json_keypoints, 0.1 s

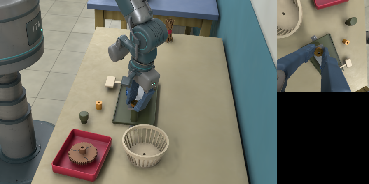R 567 -307 80, -15 12 -98, -75 64 19, 23. Camera 656 -1173 771, -7 80 -60, 99 12 5
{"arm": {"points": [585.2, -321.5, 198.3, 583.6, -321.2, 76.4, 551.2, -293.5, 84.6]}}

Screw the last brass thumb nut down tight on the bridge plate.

{"arm": {"points": [578.8, -324.5, 196.8, 575.0, -312.4, 77.0, 568.4, -293.4, 80.9]}}
